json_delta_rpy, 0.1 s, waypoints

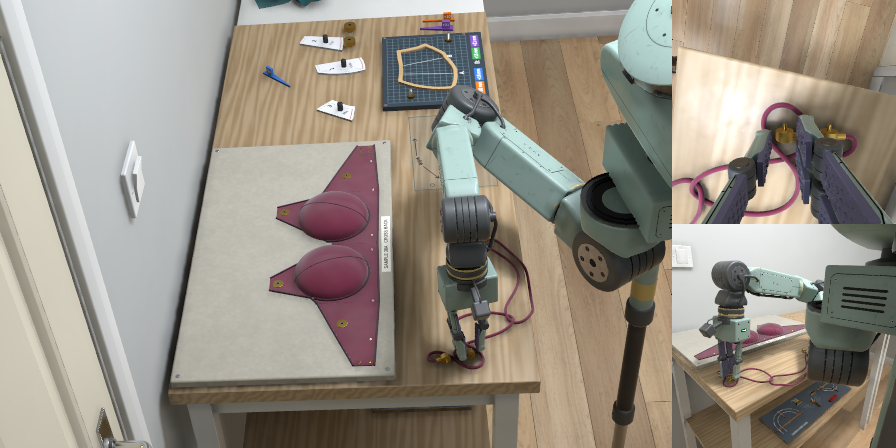R 485 52 35, -1 7 -100, 100 3 0, 21. Base. Camera 798 1261 1366, -7 -76 -65, -98 16 -8

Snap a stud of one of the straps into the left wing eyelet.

{"arm": {"position": {"x": 0.4, "y": 2.8, "z": -10.6}, "rotation": {"roll": -0.6, "pitch": -0.2, "yaw": 0.0}}}
